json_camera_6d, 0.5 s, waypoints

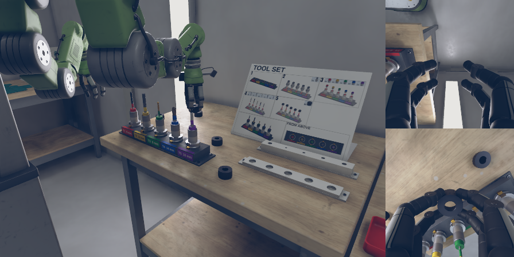R 6 -86 986, 4 92 38, 21 37 -91, 16, tips 19 -15 146, 18 17 146, -18 18 147, -18 -17 146. L -429 -153 1115, 13 87 47, -74 -23 63, 42, tips 18 29 146, 18 -29 146, -18 -29 147, -18 29 147. Base. Camera 425, -4 -92 -38
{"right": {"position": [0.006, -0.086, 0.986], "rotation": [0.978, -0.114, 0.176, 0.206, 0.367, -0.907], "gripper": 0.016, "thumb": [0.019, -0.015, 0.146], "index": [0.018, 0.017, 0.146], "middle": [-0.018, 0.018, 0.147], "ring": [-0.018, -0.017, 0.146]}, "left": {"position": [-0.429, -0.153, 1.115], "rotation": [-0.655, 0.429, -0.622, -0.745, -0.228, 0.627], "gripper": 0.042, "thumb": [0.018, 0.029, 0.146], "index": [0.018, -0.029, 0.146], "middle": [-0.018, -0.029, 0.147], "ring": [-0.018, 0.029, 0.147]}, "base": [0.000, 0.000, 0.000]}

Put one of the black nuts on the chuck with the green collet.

{"right": {"position": [-0.045, -0.108, 0.956], "rotation": [0.825, -0.244, 0.510, 0.564, 0.295, -0.772], "gripper": 0.001, "thumb": [0.018, 0.001, 0.139], "index": [0.019, -0.007, 0.135], "middle": [-0.017, -0.008, 0.135], "ring": [-0.017, 0.006, 0.136]}, "left": {"position": [-0.429, -0.153, 1.115], "rotation": [-0.655, 0.430, -0.621, -0.745, -0.230, 0.627], "gripper": 0.042, "thumb": [0.018, 0.029, 0.146], "index": [0.018, -0.029, 0.146], "middle": [-0.018, -0.029, 0.147], "ring": [-0.018, 0.029, 0.147]}, "base": [0.000, 0.000, 0.000]}
